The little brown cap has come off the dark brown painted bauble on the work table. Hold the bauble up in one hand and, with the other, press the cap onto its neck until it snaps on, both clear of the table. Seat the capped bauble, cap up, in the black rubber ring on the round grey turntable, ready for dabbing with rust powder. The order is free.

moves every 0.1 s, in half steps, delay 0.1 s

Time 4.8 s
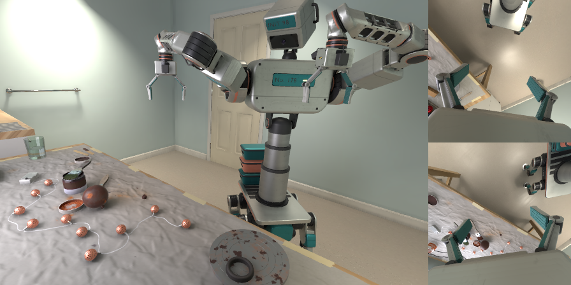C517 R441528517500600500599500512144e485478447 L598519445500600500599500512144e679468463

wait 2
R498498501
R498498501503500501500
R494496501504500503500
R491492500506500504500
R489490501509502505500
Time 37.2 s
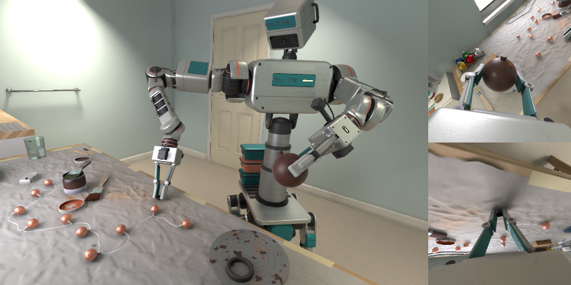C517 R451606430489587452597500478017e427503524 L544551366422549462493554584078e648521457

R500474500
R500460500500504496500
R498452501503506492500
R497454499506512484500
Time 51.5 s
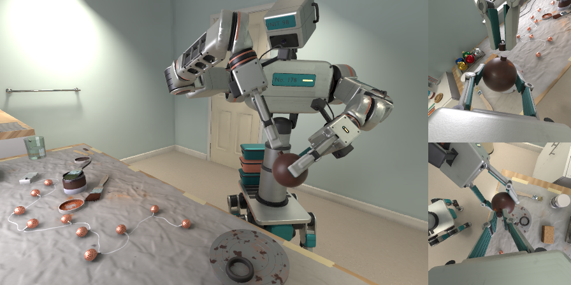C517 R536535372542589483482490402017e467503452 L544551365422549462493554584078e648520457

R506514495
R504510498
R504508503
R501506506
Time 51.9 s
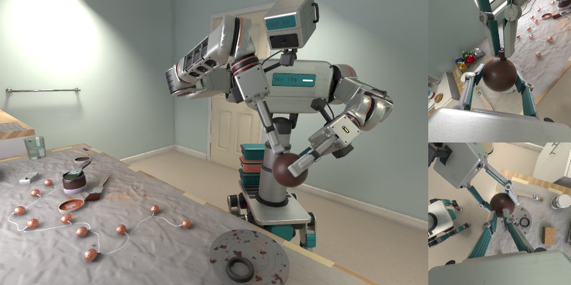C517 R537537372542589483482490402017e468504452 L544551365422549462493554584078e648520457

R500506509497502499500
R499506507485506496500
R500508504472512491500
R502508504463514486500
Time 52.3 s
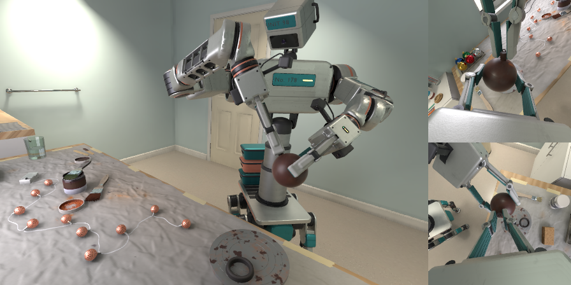C517 R537538373543587475478482404017e463508455 L544551366422549462494554584078e648520457

R501506502462514485500
R503504501473510489500
hold
hold
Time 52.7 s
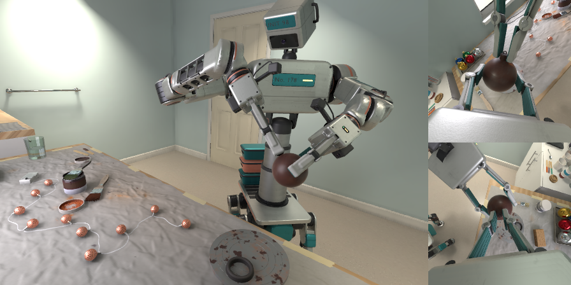C517 R538539373546577457470467410017e456515462 L544551366422549462493555584078e648520457

L500500500
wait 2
R502502499
R504506498
R506512495
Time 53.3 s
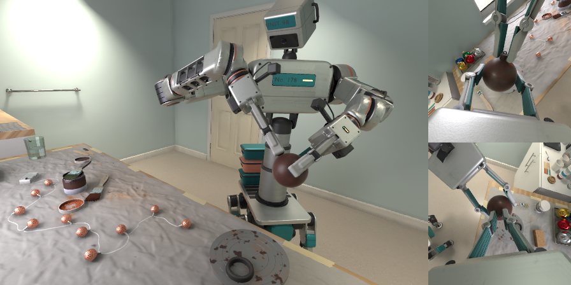C517 R538539373546577456470467410017e456515463 L545551365422549462493554584078e648520457

R507516492
R509516491
R507516492
R506514495
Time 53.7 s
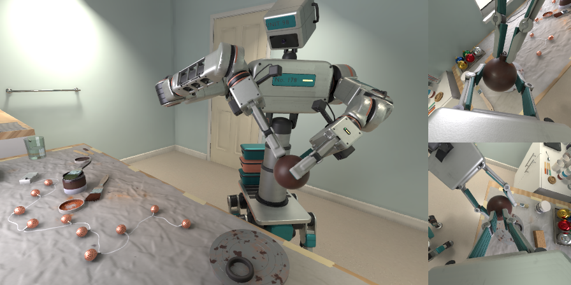C517 R539541372547577456470467410017e456515462 L545552365422550461493554584078e648521457

hold
R504508498
R501504502
R498496505
R494492507
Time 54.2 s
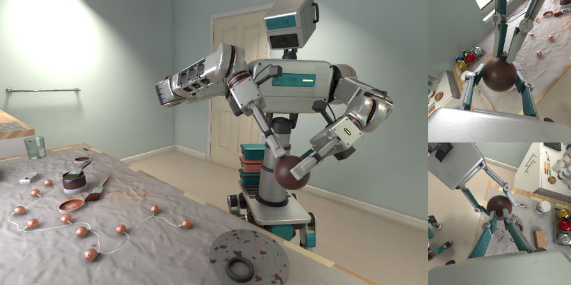C517 R538540372546577456470467410017e456515462 L545552365422550461493554584078e648521457

R493490508
R494490507
hold
R497494504
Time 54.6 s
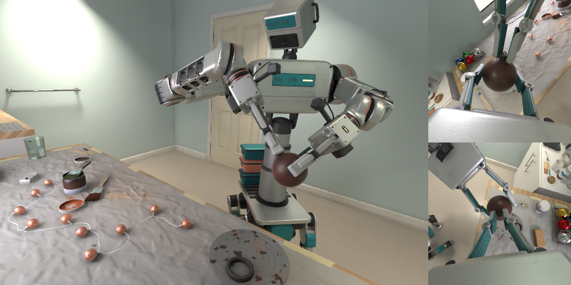C517 R537539373546577456470467410017e455515463 L544551366422549462494555584078e648520457

hold
hold
R502500499
R504504498500500500540
R504504498500500500540
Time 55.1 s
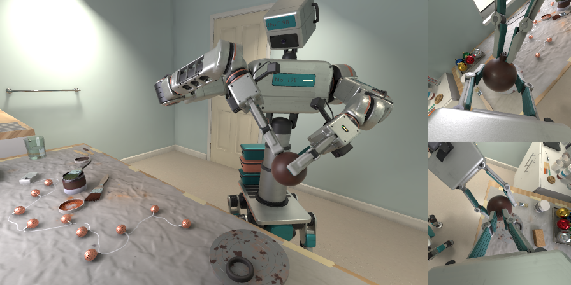C517 R537539373546577456470467410017e455515463 L544551366422549462494555584078e648520457

R502504499500500500540
R500500500500500500532
R500500500
hold
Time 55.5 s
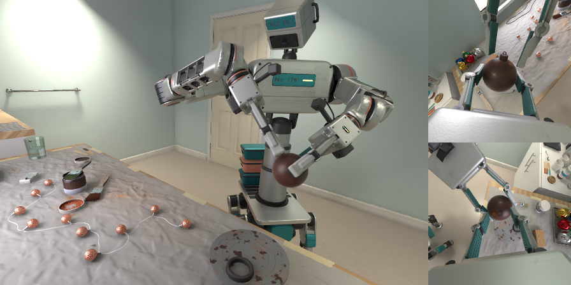C517 R538539373546577456470467410060e455515463 L544551365422549462493554584078e648520457

hold
R497500499501502497500 L499500498501498502500
R496500497504506494506 L496500497502494504500
R494500496509510487500 L496498495506488508500
R493500494514514482507 L494498492508484512500
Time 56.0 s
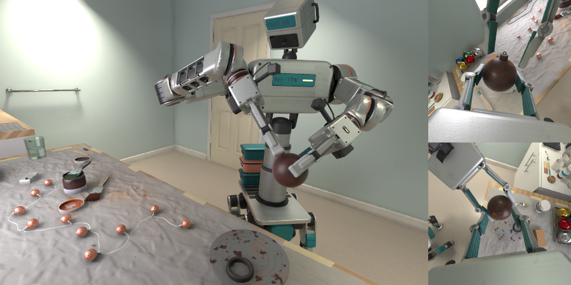C517 R537539373547577456468469411066e455515463 L544551365422548461491554584078e648521457

R490500493516520477500 L495498489511478515500
R490500493519524474506 L494498487512474516500
R490502493520526473500 L493496485513472518500
R489500492521524470506 L492496484511472519500
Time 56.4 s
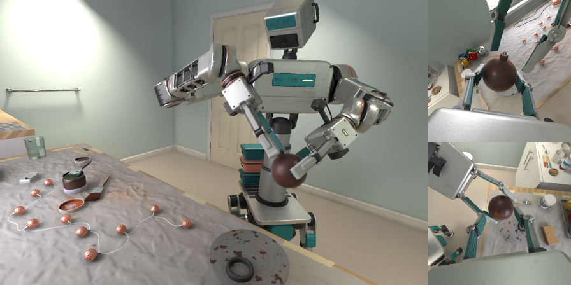C517 R536539372552574458454484413079e455518464 L543551363424545453475546585078e649522457

R489502492521524470500 L493498485511474519500
R489500492521526470507 L494498487509478515500
R489502492521526470500 L496498491508484512500
R489500492520526471506 L497498495506488508500
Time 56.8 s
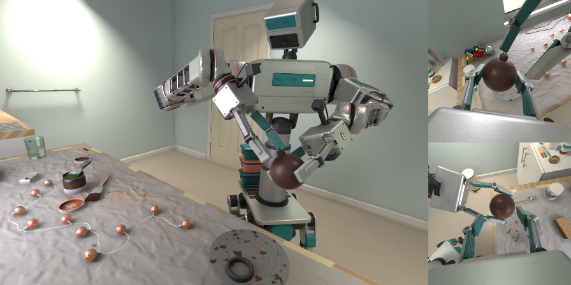C517 R534540370559570459440504420091e454521466 L542550361427540445458537583078e649523457

R491502491520524471500
R493506490519524474503
R504512485516520477500
R517522479514516482500
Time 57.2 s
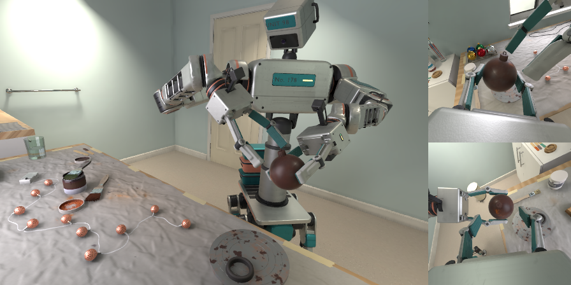C517 R533540369564565458432522430100e453523467 L542550360428539443454534582078e649524457

R531532472507510488500
R541542470504506494500
R542542472
R537536476
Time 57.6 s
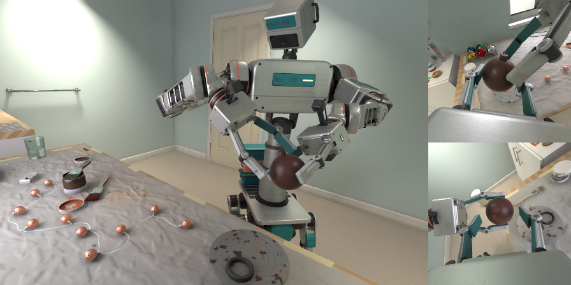C517 R538546364566562457429533438100e458528464 L542550360428539443454535582078e649524457

R527524483
R517514490
hold
R502502499
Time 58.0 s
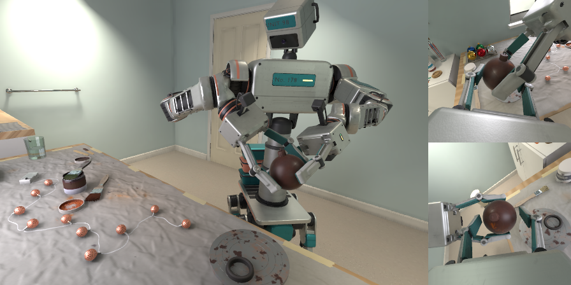C517 R542550361566562457429533438100e461530462 L542550360428539443454535582078e649523457

R500502500
R500502500500500500471
hold
hold
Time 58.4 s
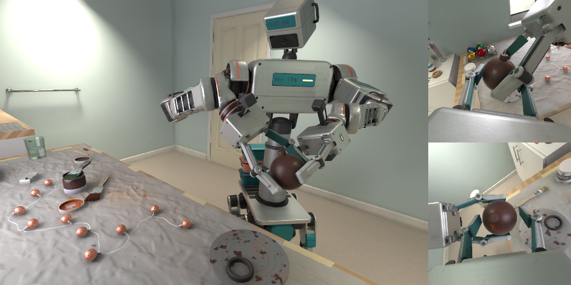C517 R543550361566562457429532438096e461530462 L542550360428539443454535582078e649524457

hold
hold
hold
L500500500500500500522
R500500500500500500490
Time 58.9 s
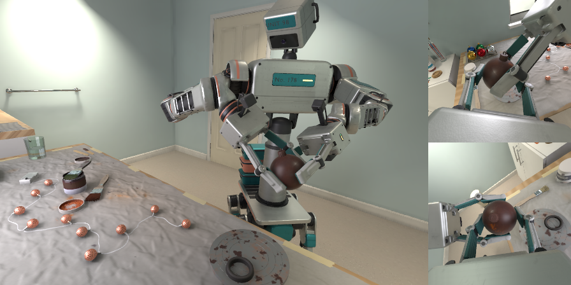C517 R543550361566562457429533438078e461530462 L542550360428539443454535582078e649524457

hold
hold
L500498500
L506496504
L514492511
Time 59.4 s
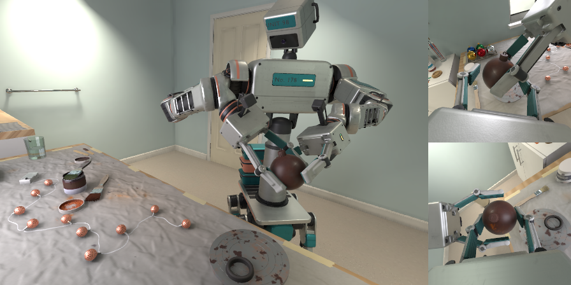C517 R543550361566562457429533438078e461530462 L542550360428539443454535582100e649523457

R496504497501502502500 L531484523
R492512493504504505500 L542478533
R483524488507506510500 L552474540
R478536482510508517500 L550474541
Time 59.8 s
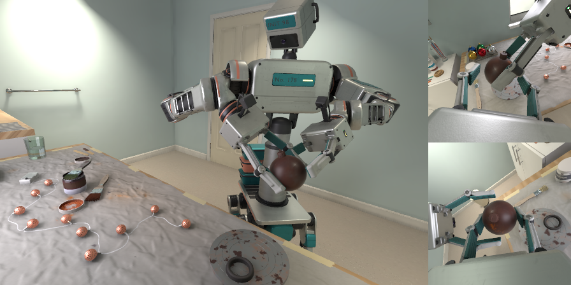C517 R542552360564563457428532439078e462530461 L547547365428539443454535582100e661523456

R468548475511512524500 L542478533
R462560471514514529500 L529482524
R457566469516516530500
R456568467517516532500 L505496506
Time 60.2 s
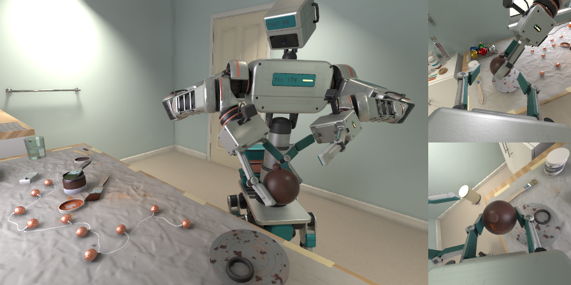C517 R537559357554573458421527445078e464527458 L554544370428539443454535582100e669523456

R461560469515514528500
R467548476512512525500
R475534483508510518500
R483524488506508513500
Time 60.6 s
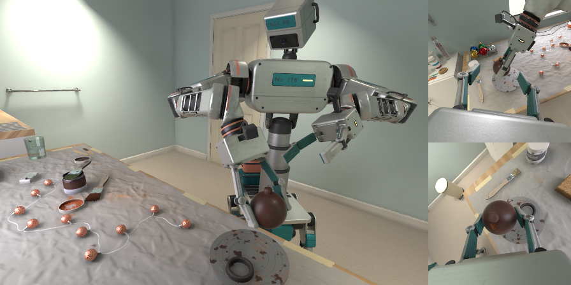C517 R530570351538584461413518454078e471524453 L555543370428539443454535582100e670523457

R490514493
hold
R500502500
hold
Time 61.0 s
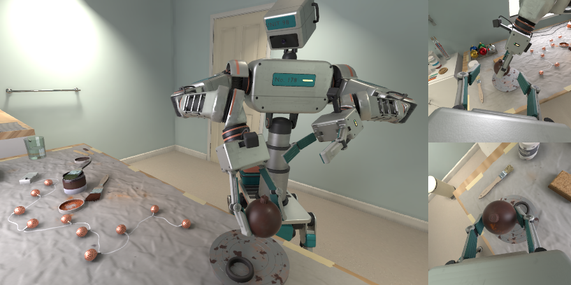C517 R528573350532587463410514458078e473523451 L554543370428539443454535582100e670523457

hold
R493504494
R483510488
R468520475
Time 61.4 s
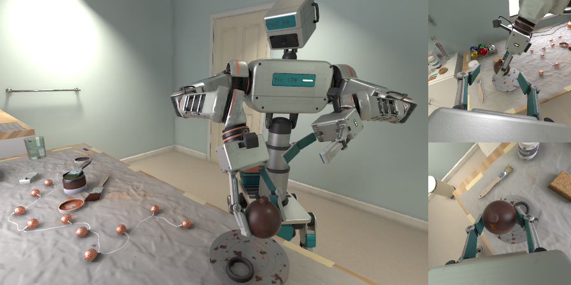C517 R527574349532587463411514458078e473523451 L554543370428539443454535582100e670523457

R457530465
R452540458
R454546462498500501500
R465548472
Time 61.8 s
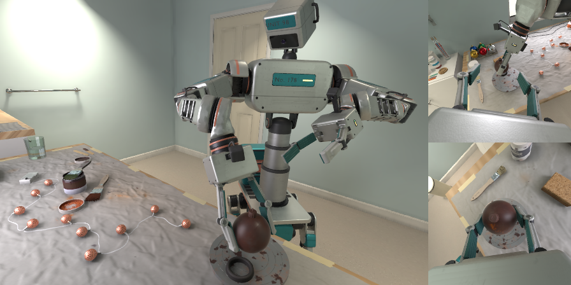C517 R520579343532587463411515457078e476524449 L554543370428539443454535582100e670523457

R478544482
R489536490
R496526495
R499518498
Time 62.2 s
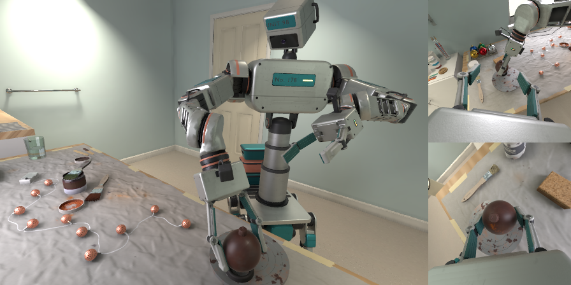C517 R516587340532587462411514457078e481527448 L554543370428539443454535582100e670523457

R500512500
hold
hold
hold
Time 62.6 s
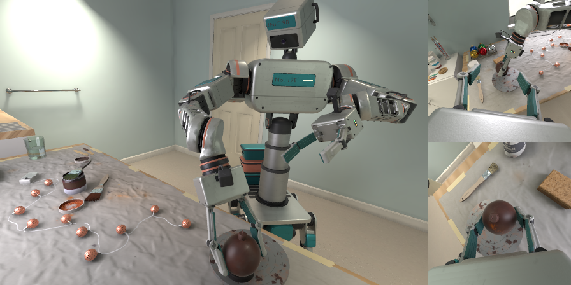C517 R516588340532587462411514457078e481527448 L554543370428539443454535582100e670523457

R500500500500500500532
hold
hold
hold
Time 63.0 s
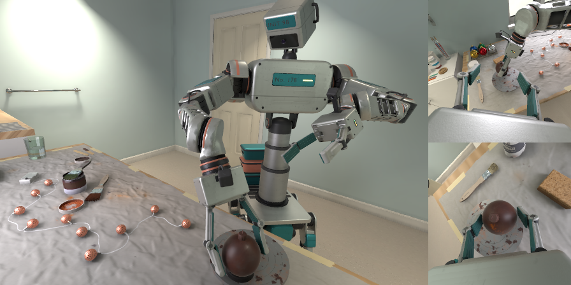C517 R516588340532587462411514457109e481527448 L554543370428539443454535582100e670523457

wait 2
R498498501
R496490506
R492478511
R482456519
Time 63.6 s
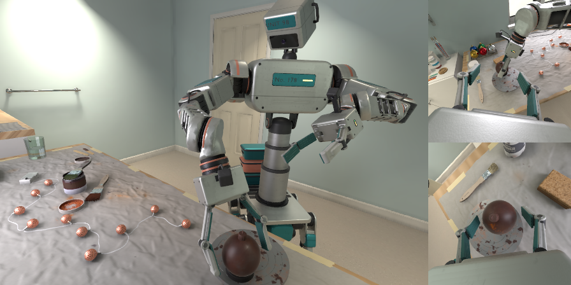C517 R516587341532587462411514457110e479527449 L554543370428539443454535582100e670523457

R475436527e453482517
R471422533
R472422535
R478436528
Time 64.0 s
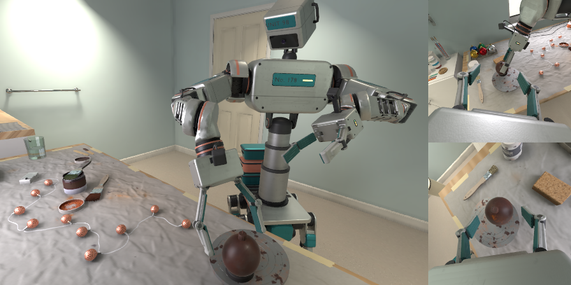C517 R513578345531587462411514457110e473524452 L554543370428539443454535582100e670523457

R482454519
R492476511
hold
hold
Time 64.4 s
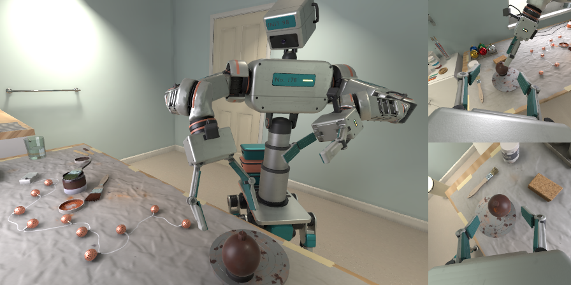C517 R509569349531587462411514457110e467521455 L554543370428539443454535582100e670523457

hold
R500500500
hold
hold
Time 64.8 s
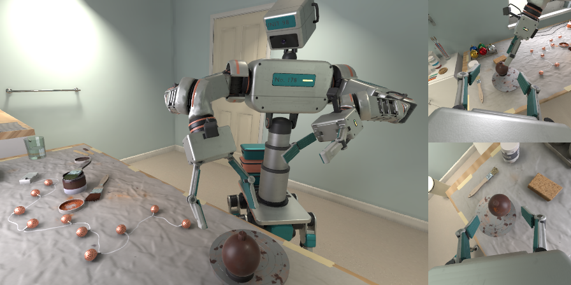C517 R509569349532587462411514457110e467521454 L554543370428539443454535582100e670523457

hold
hold
hold
hold
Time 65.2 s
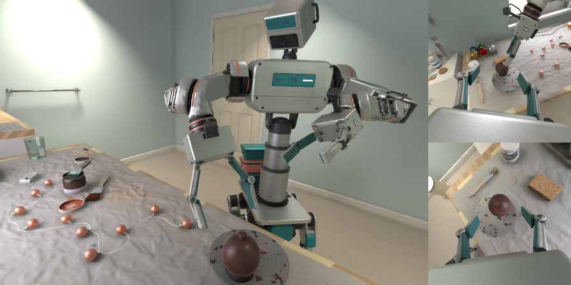C517 R509569349532587462411514457110e467521454 L554543370428539443454535582100e670523457

done
